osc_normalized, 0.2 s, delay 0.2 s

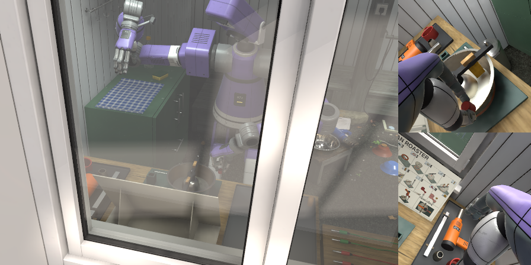R 284 -424 477, 0 0 -100, 100 0 0, 96, tips 15 -12 123, 21 106 124, 4 106 125, -13 107 122. L 395 -14 138, 1 2 -100, 18 98 2, 4, tips 15 -34 124, 16 -62 125, 6 -45 63, -10 -43 56. Base. Camera 1697 146 1087, -84 -16 -51, -22 97 5

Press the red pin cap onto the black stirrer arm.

[0.000, 0.000, 0.000, 0.000, 0.000, 0.000, -1.00, 0.000, 0.000, 0.000, 0.000, 0.000, 0.000, 0.000, 0.000, 0.000, 0.000, 0.000, 0.000, 0.016, -0.248, -0.004, 0.002, -0.010, 0.024, 1.00, 0.000, 0.000, 0.000, 0.000, 0.000, 0.000, 0.000, 0.000, 0.000, 0.000, 0.000, 0.000, 0.000, 0.000, 0.000]
